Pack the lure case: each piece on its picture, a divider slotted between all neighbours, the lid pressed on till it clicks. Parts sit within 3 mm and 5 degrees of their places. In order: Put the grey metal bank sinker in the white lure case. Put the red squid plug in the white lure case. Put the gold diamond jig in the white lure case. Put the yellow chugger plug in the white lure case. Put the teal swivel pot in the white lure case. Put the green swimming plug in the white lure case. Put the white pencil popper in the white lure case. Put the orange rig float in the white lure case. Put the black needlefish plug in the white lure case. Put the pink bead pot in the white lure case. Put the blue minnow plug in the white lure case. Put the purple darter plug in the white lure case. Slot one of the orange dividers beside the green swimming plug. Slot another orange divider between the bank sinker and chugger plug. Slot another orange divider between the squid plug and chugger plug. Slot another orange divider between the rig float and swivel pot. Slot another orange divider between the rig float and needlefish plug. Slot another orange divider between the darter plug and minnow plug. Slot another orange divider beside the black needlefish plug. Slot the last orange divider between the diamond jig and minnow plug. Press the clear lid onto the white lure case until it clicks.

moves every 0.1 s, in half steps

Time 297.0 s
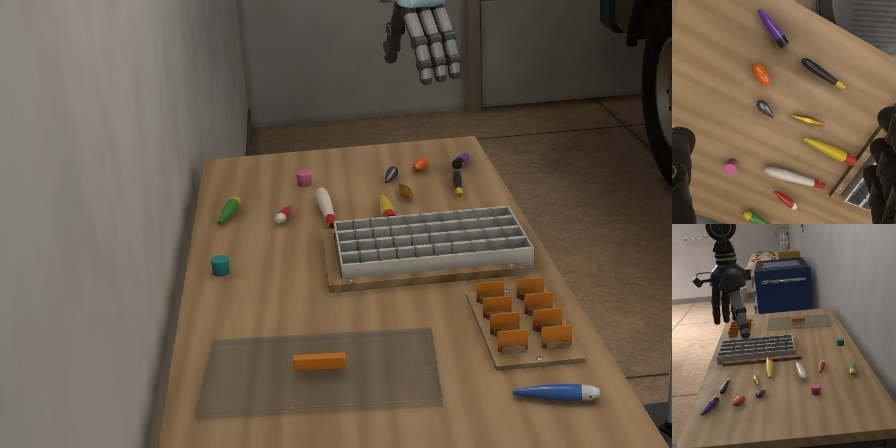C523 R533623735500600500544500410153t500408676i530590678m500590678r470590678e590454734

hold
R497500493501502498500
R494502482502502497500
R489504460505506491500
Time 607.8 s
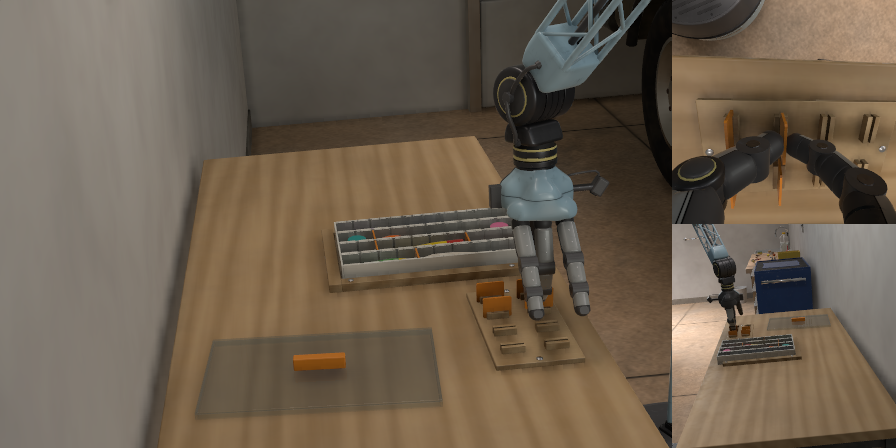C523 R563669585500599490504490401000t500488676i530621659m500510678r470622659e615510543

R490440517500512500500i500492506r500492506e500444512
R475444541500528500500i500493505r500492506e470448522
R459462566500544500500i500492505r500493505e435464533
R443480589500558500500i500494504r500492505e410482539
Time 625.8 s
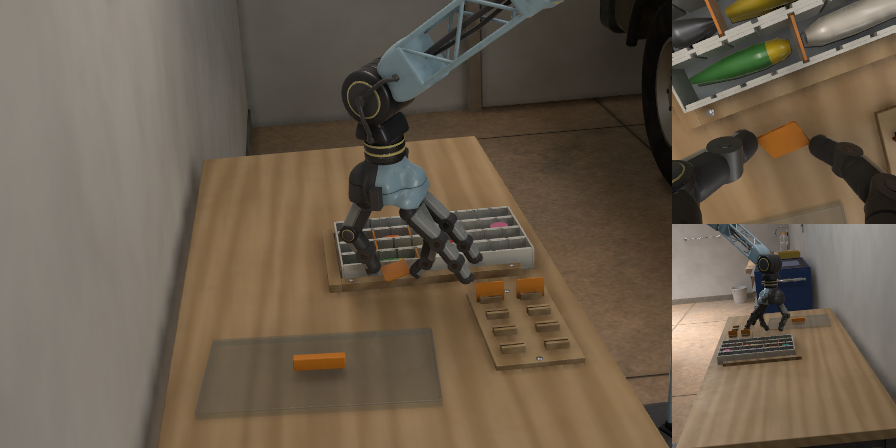C523 R511669607503600508592500461045t500464676i530615665m500533678r470616664e591533550

R464532490500534500500e474534515
R484538495500518500500e485532509
R494536499499506502500e491526506
R502526501
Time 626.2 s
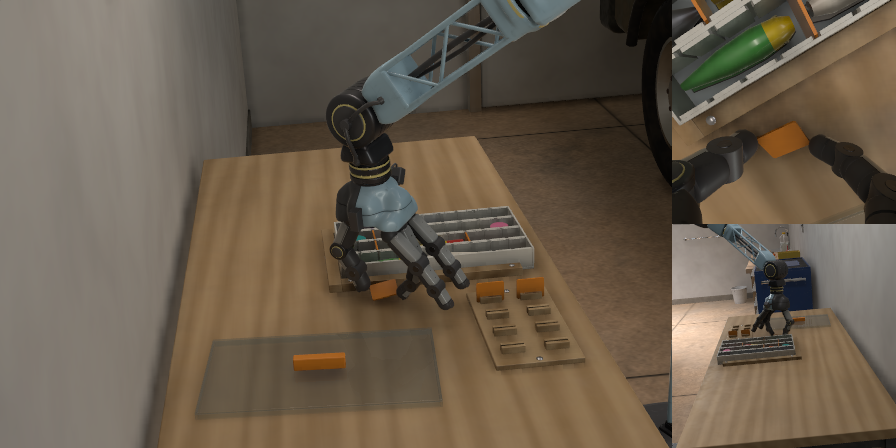C523 R508676606504600508587500451045t500464676i530615665m500533678r470616664e587540553

R500514500
hold
hold
R500500500
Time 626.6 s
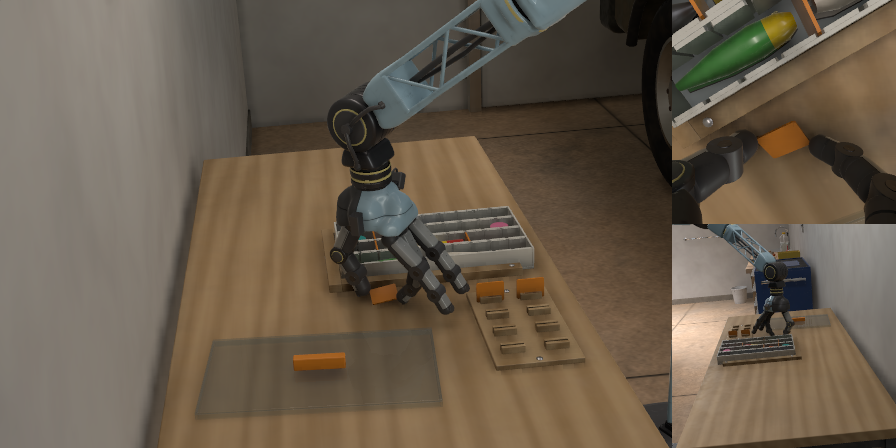C523 R508677606504600508587500451045t500464676i530615665m500533678r470616664e587541553

hold
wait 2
Rt500501500m500498500
Rt500501500m500499500
Rt500499500m500501500
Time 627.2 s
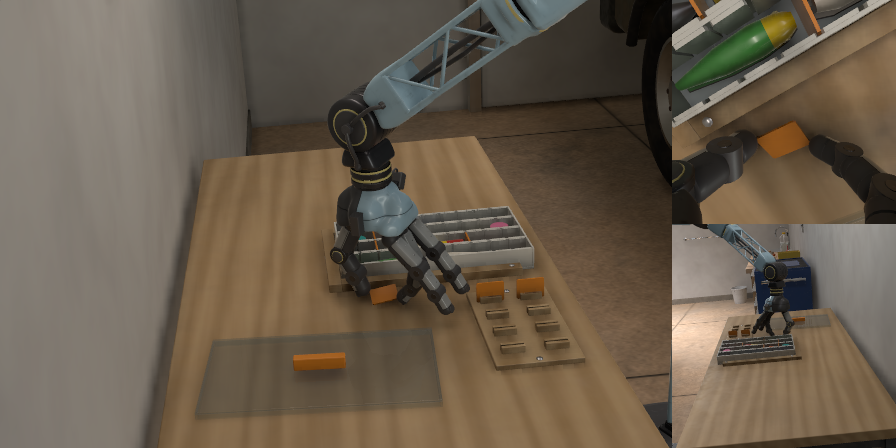C523 R508677606504600508587500451046t500464676i530615665m500533678r470616664e587541553

R502502501
Rt500498500m500502500
hold
Rt500495500m500506500
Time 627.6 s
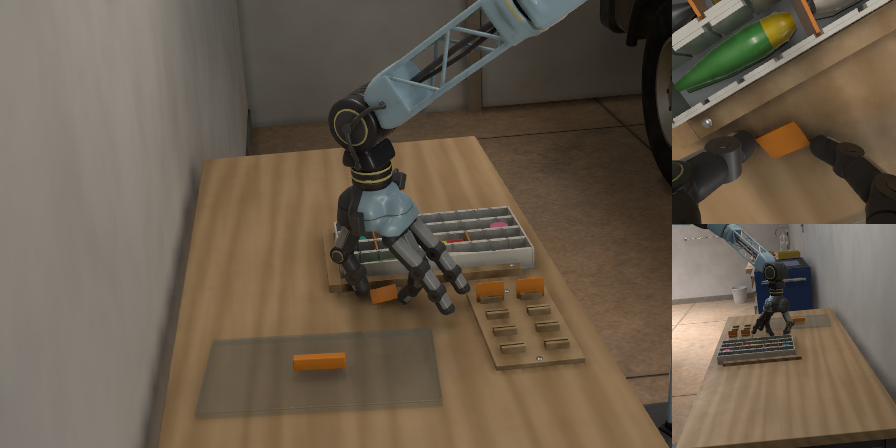C523 R508677606504600508587500451048t500463676i530615665m500534678r470616664e587541553

Rt500494500i500505497m500508500r500504497
Rt500493500i500507495m500508500r500506495
Ri500507494m500506500r500507495
R500500500t500496500i500504496r500505496
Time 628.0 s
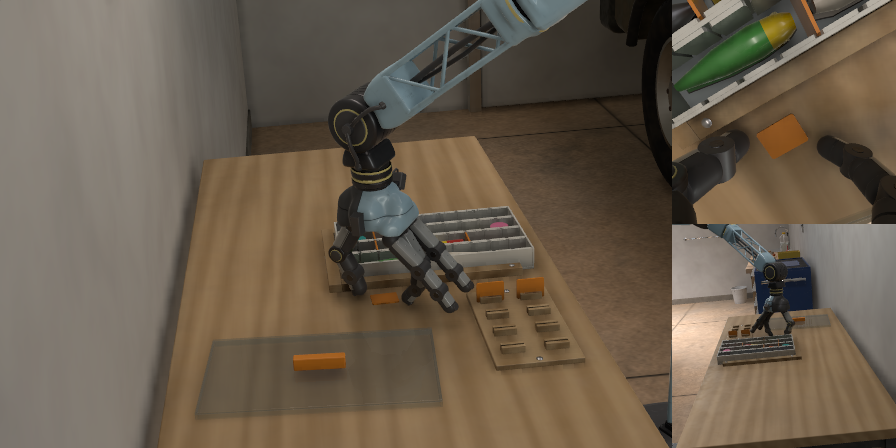C523 R508677606504600508587500451061t500457676i530622660m500541678r470623658e587541553

Rt500499500i500503497r500503497
R500498500t500502500i500501500m500497500r500499501
R500496500t500503500i500497503r500497503
R500490500i500494505r500495504
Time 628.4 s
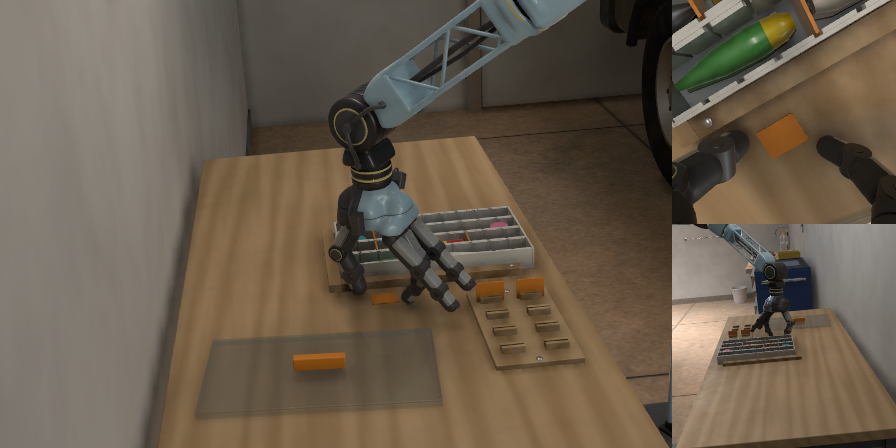C523 R508677606504600508587500451059t500457676i530622660m500539678r470622659e587541553

R500480500t500502500i500497503m500498500r500495504
R498464499500494500500t500501500i500505496m500501500r500504497
R499446497497484501500i500505496
R499438494494466501500i500505496
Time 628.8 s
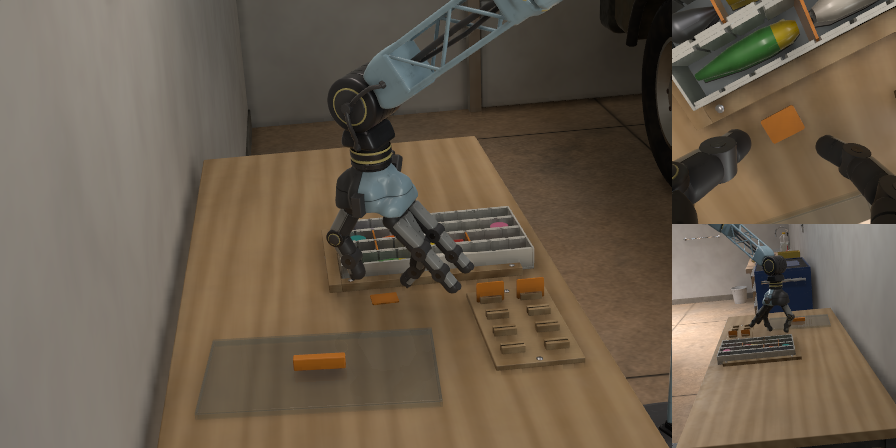C523 R508668606503600507591500458058t500458676i530622660m500539678r470624658e588536552

R500442493492446502500i500503497e514454492
R499452490490436501500
R501466491492446502500i500503497
R499478494493462500500i500504496
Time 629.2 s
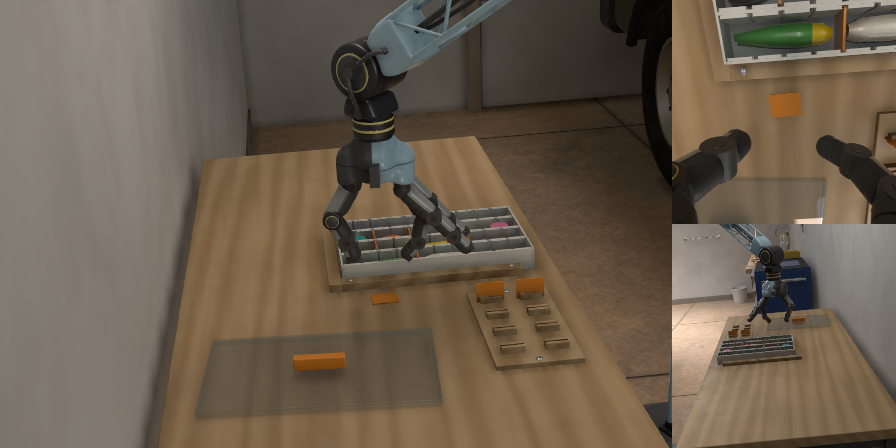C523 R508659604500600501600501497058t500458676i530621660m500540678r470624657e590527551

R499490497496480500500
hold
R500500500
hold
Rt500499500m500501501
Rt500491503m500508503
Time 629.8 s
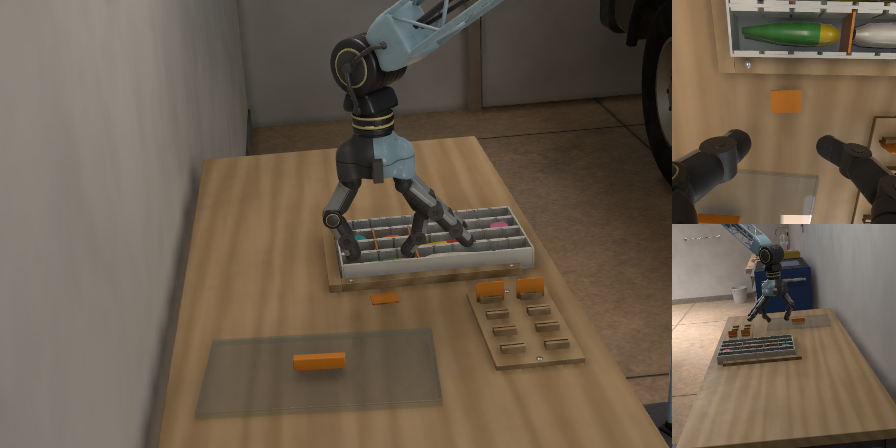C523 R508659604500600500600500502059t500458676i530622660m500540678r470624657e589525552

Rt500473505m500525504
Rt500463503m500535502
Rt500458498i500503497m500535499
Rt500470495m500528496
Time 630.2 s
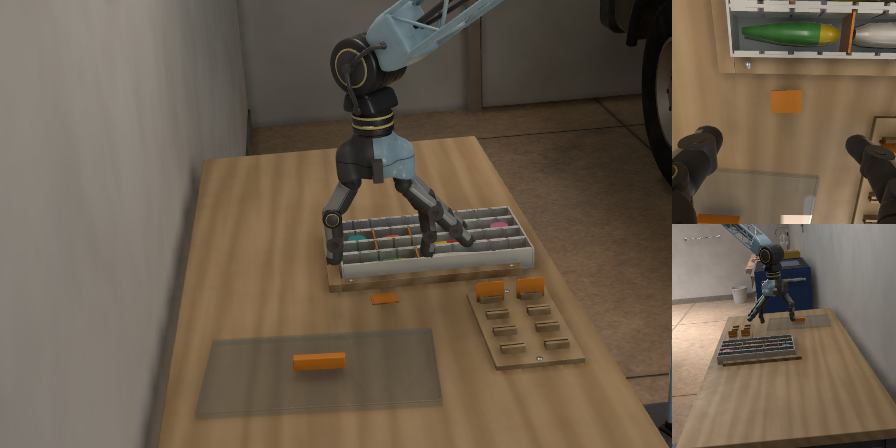C523 R508659604500600500600500502126t500424681i530622660m500574682r470624657e589525552

Rt500484495
Rm500508498
Rt500497499i500503497
Rt500500499i500504496m500499499
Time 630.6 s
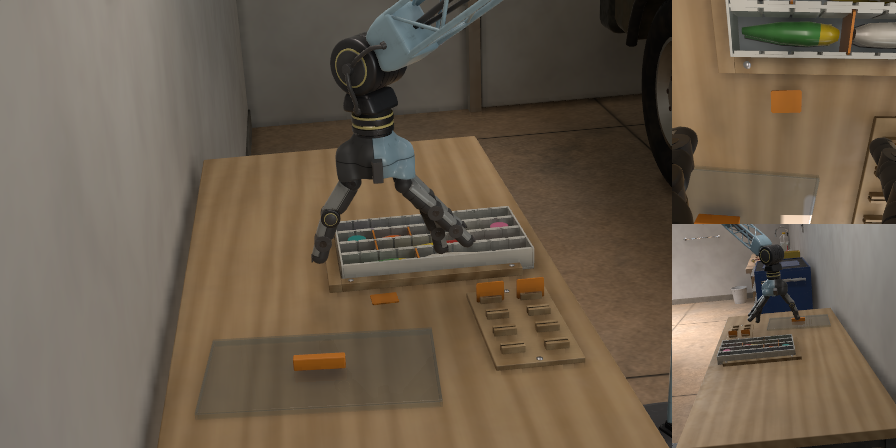C523 R508659604500600500600500502153t500409676i530621661m500590678r470624657e589525552

Rt500504500i500504496m500494500
R500502500500498500500t500508500m500491500
R502502501t500509500m500490500
R502502501500498500500t500510500m500490500
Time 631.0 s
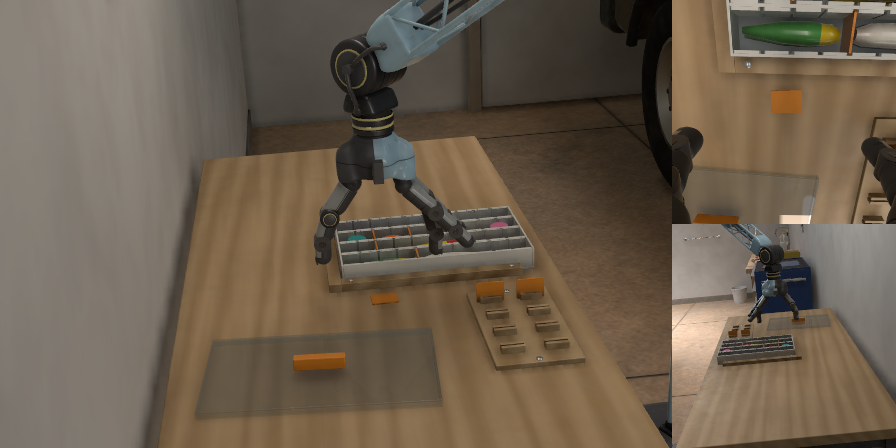C523 R508659604500600500600500503141t500416677i530620661m500580679r470624657e589525552

R501502503500498500500t500509499m500490499
R501502503501496498500t500507499m500490499
Rt500506500m500489500
R502500501500498500500t500506500m500489500
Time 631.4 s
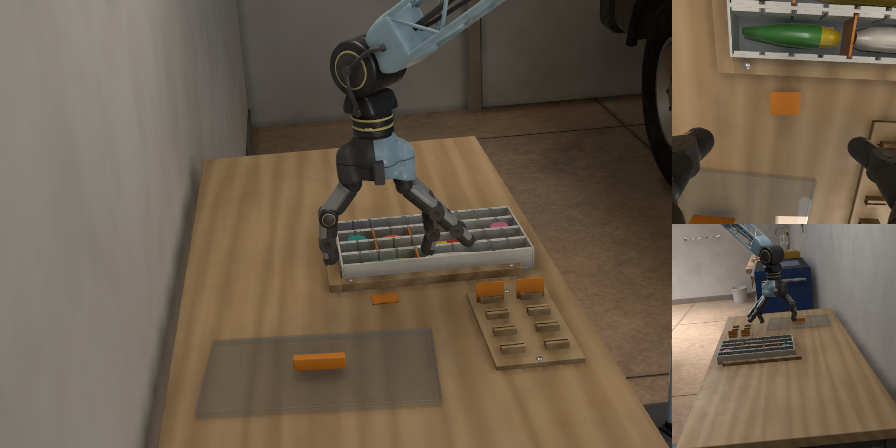C523 R508659604501600500600499505119t500425676i530620661m500567678r470624657e589526552

R502500501500498500500t500507500m500489501
R503498502500496500500t500508499m500489500
R501498503t500509500m500489500
R501502503500498500500t500509500m500489499
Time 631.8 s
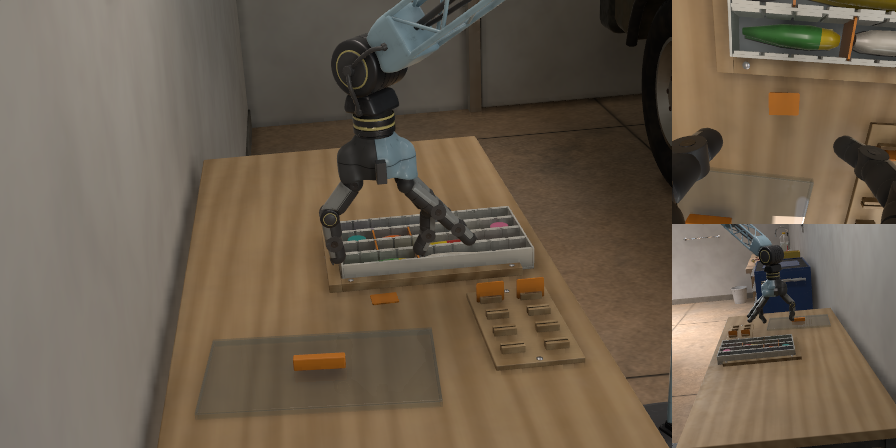C523 R509659604501600500600499507097t500434676i530620661m500554678r470624657e589525552

R501510503500498500500t500509500m500488494
R502522501500496500500t500509500m500488489
R502538501t500509500m500494493
R501546503500498500500t500509500m500496493e494538501
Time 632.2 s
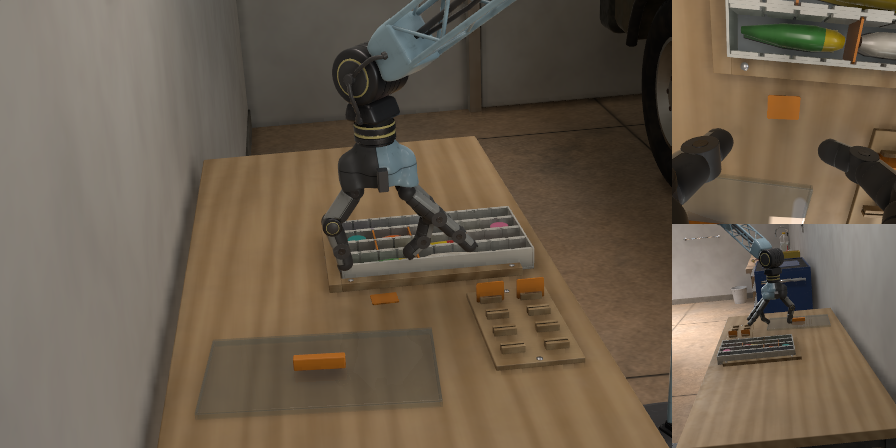C523 R509663605501600500600499509073t500443676i530620661m500539669r470624657e588528552

R501542503t500509498m500497494
R502528501t500510493
R503514499t500511488
Rt500507491
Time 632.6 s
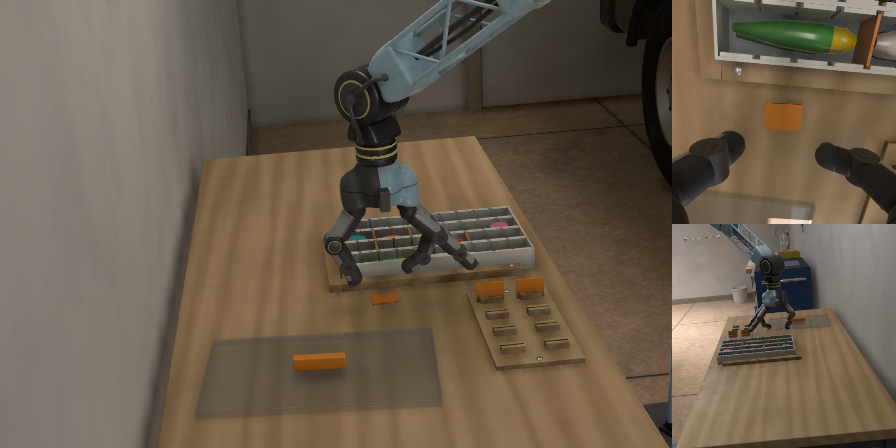C523 R509670605501600500600499509058t500455671i530620661m500536663r470624657e587533552

Rt500505492
Rt500503495
R499502502t500501501i500504497m500497499r500498501
R499516502t500498502i500505496m500501500r500500499
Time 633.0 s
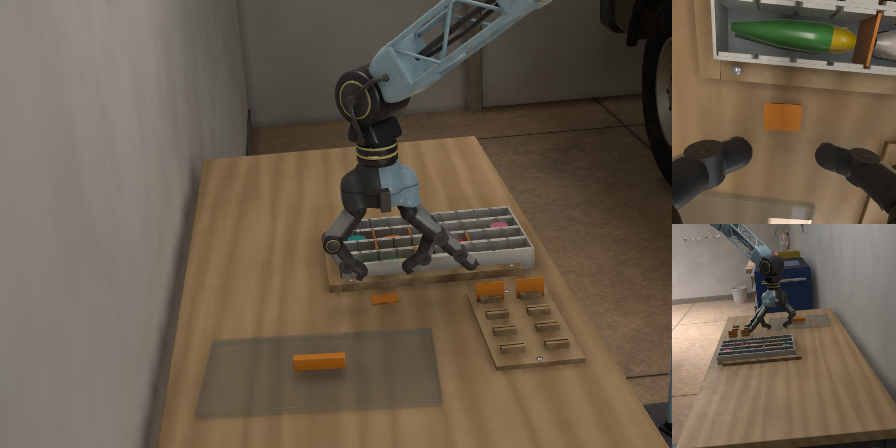C523 R509670605501600500600499509051t500462662i530620661m500536663r470624658e587534552

R500532500t500499500m500499500r500501499
R500540500t500500498m500501500
R500538500t500501497m500501500
R500532500
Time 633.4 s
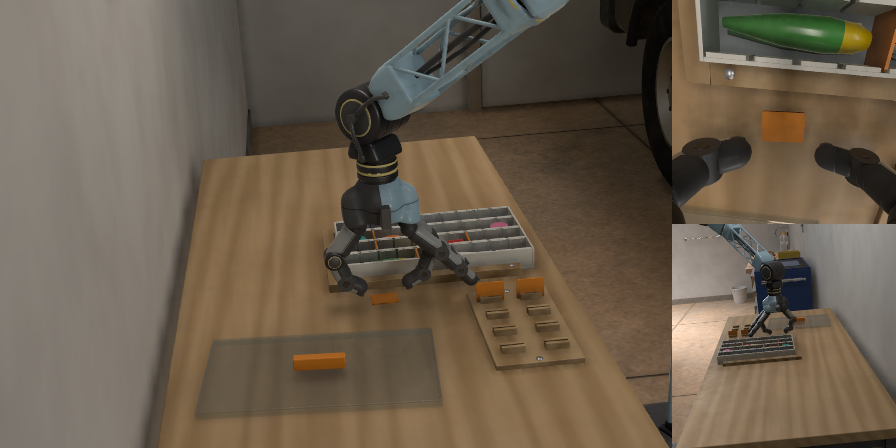C523 R509677605501600500600499509052t500461662i530623658m500536663r470625656e586538553

R500524500
R500512500
hold
hold
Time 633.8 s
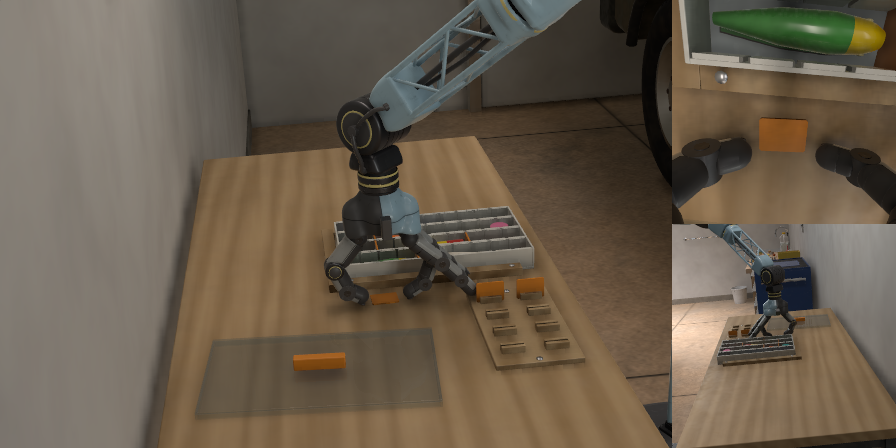C523 R509681605501600500600499509052t500461661i530623658m500536663r470625657e585541554

R500500500
R500498500
R500488500
R500472500
R500448500500504500500e512470491
